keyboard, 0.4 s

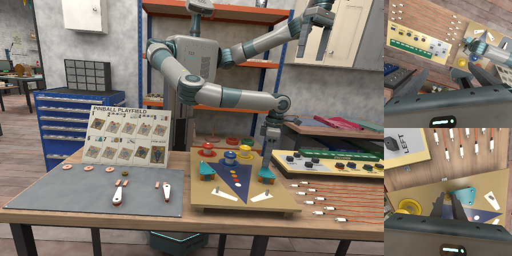R 342 363 731, 0 100 0, -33 1 -95, 24. L 483 -81 839, 0 100 0, -87 0 -49, 128. Base. Camera 452, 2 30 95, 100 -7 0

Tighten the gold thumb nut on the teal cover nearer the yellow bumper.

R> w1 e17 x24
